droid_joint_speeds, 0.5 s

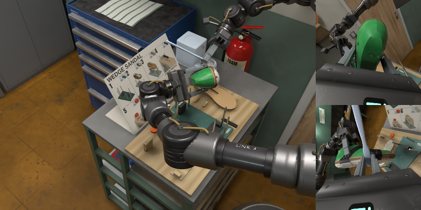R joints 90 49 -99 99 -26 26 -51, 579 -146 353, 13 85 -51, 47 -50 -72, 17. L joints 77 14 -105 58 14 79 -148, 540 -36 352, -57 -82 -1, -53 38 -76, 73. Torso joints 879. Base. Camera 251 726 1096, 36 -56 -74, -85 -53 0

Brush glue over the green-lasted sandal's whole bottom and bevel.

[-0.17, 0.00, 0.02, -0.21, 0.20, 0.28, -0.21, 1.00, 0.01, 0.01, 0.00, 0.02, 0.00, -0.01, 0.00, 0.43, -0.003, 0.000, 0.000, 0.000]
